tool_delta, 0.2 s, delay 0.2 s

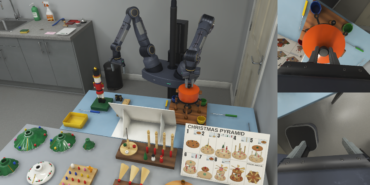R -238 1011 1780, 0 100 0, -86 0 50, 110. L 293 901 1334, 0 100 0, 99 0 14, 29. Base. Camera 1902, -4 58 82, 100 6 0

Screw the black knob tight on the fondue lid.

R500500500 L500501501500500605472 B500500500
